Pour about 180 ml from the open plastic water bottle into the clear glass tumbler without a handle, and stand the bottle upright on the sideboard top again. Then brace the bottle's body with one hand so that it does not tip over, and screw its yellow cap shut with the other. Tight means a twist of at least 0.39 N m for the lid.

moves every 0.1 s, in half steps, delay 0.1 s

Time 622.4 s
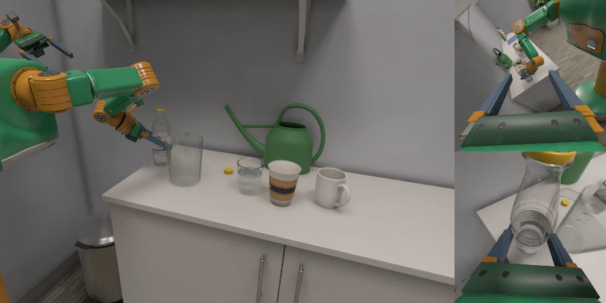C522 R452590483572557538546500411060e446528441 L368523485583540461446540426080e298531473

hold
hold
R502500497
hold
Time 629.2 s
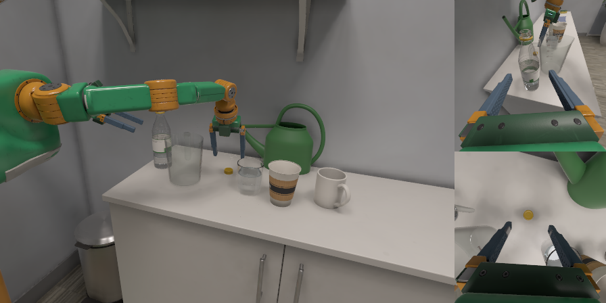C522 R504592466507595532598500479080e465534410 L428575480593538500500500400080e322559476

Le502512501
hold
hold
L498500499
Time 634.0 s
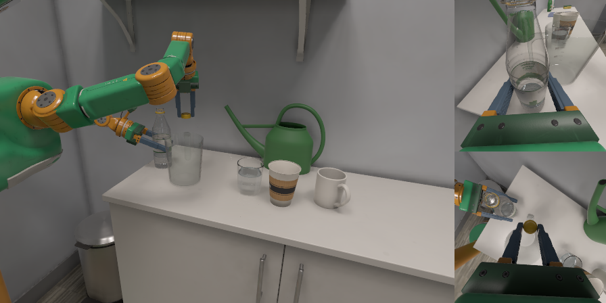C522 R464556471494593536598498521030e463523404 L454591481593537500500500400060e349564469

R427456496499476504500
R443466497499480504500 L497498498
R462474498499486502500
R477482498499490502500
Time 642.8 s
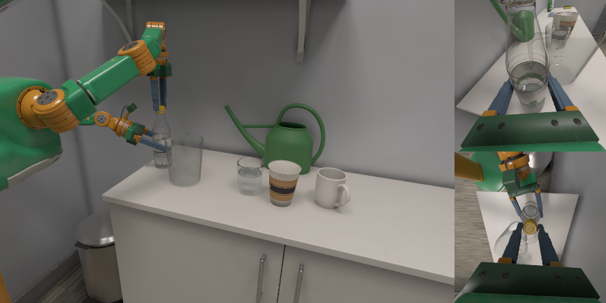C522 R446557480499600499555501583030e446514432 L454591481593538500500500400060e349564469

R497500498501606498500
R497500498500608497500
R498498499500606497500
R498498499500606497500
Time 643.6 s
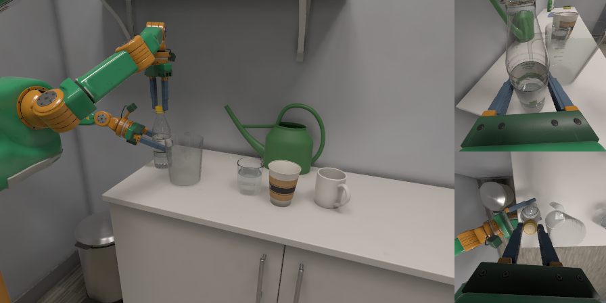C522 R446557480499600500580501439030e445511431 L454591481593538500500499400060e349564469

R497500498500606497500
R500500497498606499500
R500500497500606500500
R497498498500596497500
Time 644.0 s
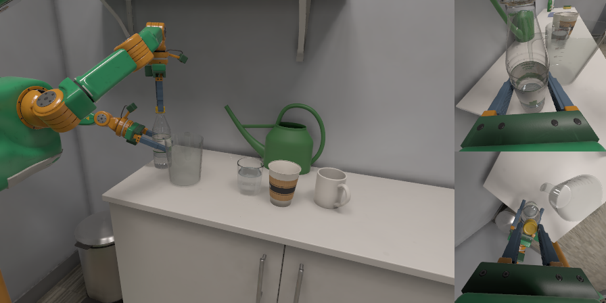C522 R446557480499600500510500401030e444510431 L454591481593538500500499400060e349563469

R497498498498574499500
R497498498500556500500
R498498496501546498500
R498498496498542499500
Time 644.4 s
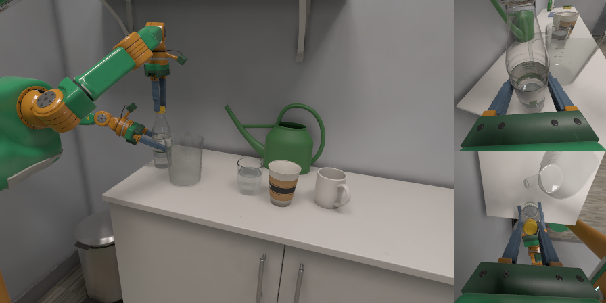C522 R446557480500600500463500407030e444510430 L454591481593538500500500400060e349563469

R497498498498540499500
R497500498500540500500e491494503
R497500498500538500500
R498498499501528498500
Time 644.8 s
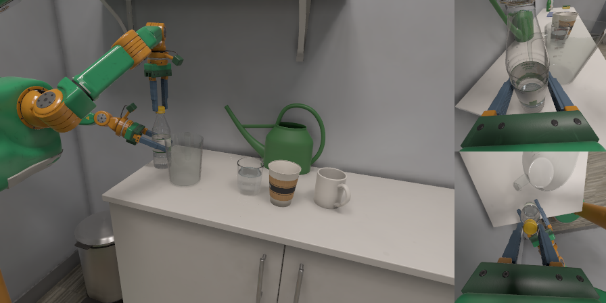C522 R446557480499600499438499422030e443508430 L454591480593538499499499400060e349564469

R498498499501514498500
hold
R497498500501504498500
hold
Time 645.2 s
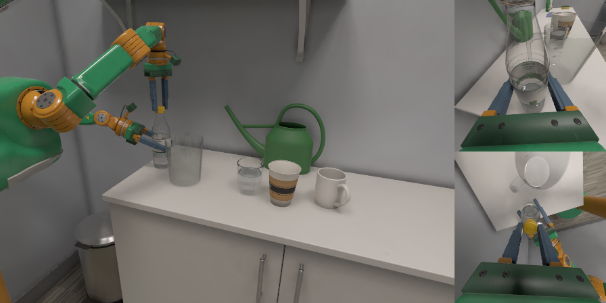C522 R446557480499600499434499425030e442508430 L454591480593538498499499400060e349564469

R497500498500500500500 L497498498500500500500
hold
hold
hold
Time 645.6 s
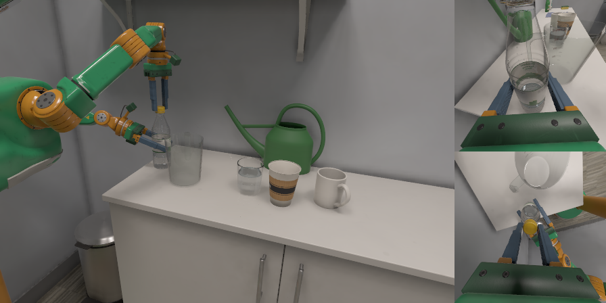C522 R446557480499600499434499425030e442508431 L454591480593538498498499400060e349564469

R497500498500500500540 L497498498500498500520
R497500498500500500540
R497498498500500500540
R496490495500500500528 L490496500503498500500
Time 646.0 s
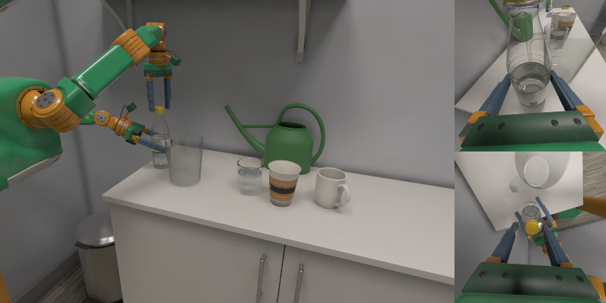C522 R446557480499600499434498425070e442508431 L454591480593538498499499400080e349564469

R492480490 L482492502
R488470479 L467484502503498500500
R483462469 L452478498
R480460462 L437470495
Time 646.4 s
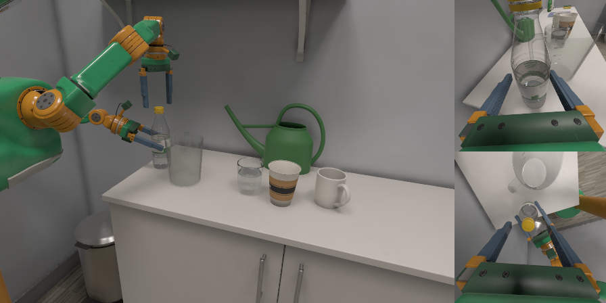C522 R444551476499600499434499425080e442505427 L447587481593537501501501400080e341563473

R480464459 L429466494
R482474466 L426464495
R488484475 L426466495
R493492485 L436472497
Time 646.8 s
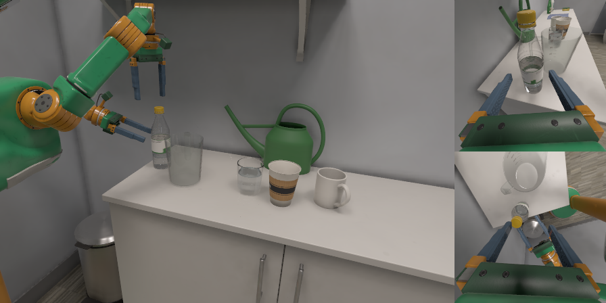C522 R441545469499600499434499425080e443502421 L431580481593537501501501400080e325562476

L451476497
L465484495
L476490496
hold
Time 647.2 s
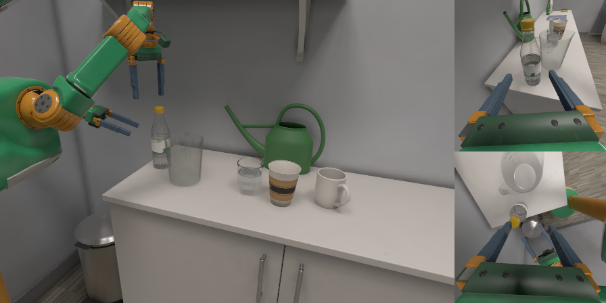C522 R441545468499600499434498425080e443502421 L423576481593537501501500400080e317560476

L497498498
hold
hold
hold
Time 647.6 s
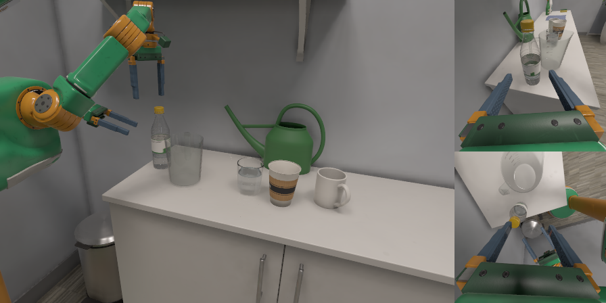C522 R441545468499600499434498425080e443502421 L423576481593537500500500400080e317560476

hold
L500500497
hold
hold
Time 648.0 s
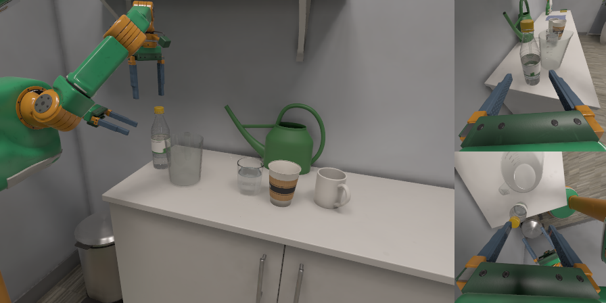C522 R441545468499600499434498425080e443502421 L423576481593537500500500400080e317560476

hold
hold
hold
hold
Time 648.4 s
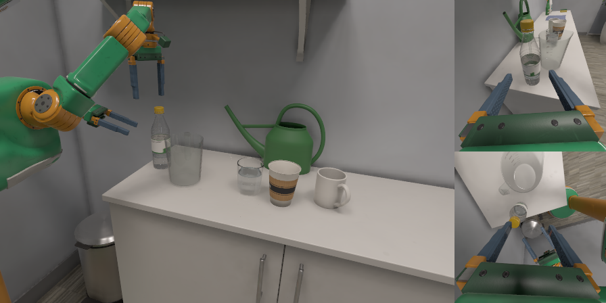C522 R441545468499600499434498425080e443502421 L423576481593537500500500400080e317560476

hold
hold
hold
hold
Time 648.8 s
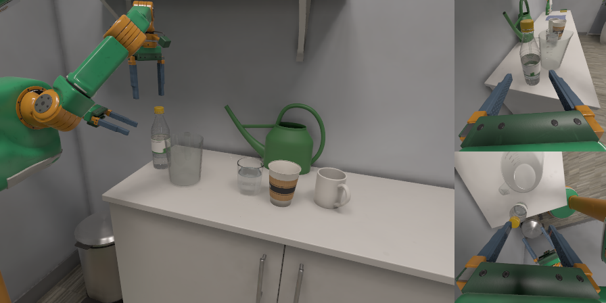C522 R441545468499600499434498425080e443502421 L423576481593537500500500400080e317560476

hold
hold
hold
hold
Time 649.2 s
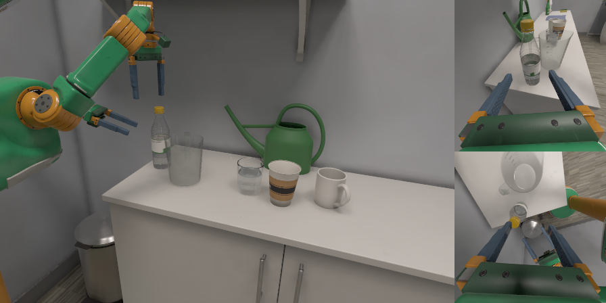C522 R441545468499600499434498425080e443502421 L423576481593537500500500400080e317560476

hold
hold
hold
hold
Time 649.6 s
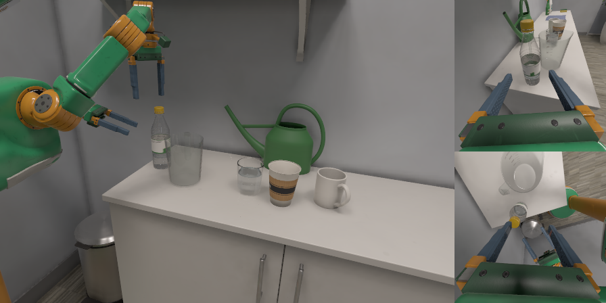C522 R441545468499600499434498425080e443502421 L423576481593537500500500400080e317560476

done
